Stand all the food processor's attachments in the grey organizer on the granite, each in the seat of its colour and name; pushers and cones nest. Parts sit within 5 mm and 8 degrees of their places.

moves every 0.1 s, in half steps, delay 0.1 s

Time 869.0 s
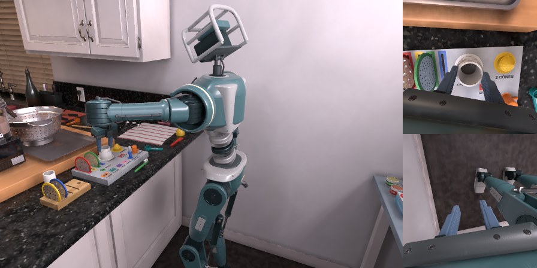C522 R554767601497596472484472405040e543640611 L380637531483598513561500579049e412567455

hold
L500500500500500500513
hold
hold
hold
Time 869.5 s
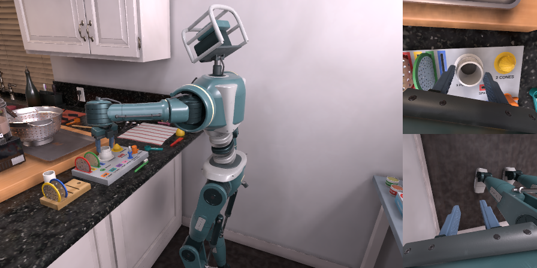C522 R554767601497596472484472405040e543640611 L380637531483598513561500579062e412567455

L500498500
L504486498
L504470495
L506458495
L508456494
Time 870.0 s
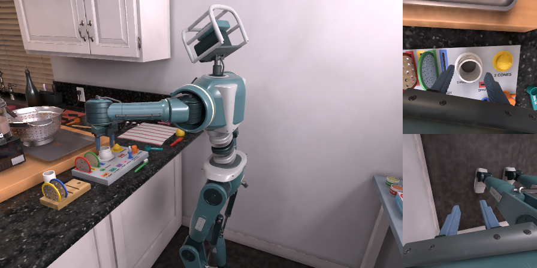C522 R554767601497596472484472405040e543640611 L380633531483598513561500579062e412565454

L504470495
hold
L500500500
hold
L499496498500500500503
L491482487499502498500
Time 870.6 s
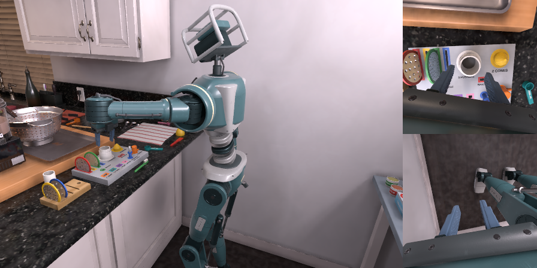C522 R554767601497596472484472405040e543640611 L381628530483598513561500579062e413563452

L480466470495502496500
L466468443495504494500
L455480424495504494500e516490465
L446490413495504494500
L444494412493504495500
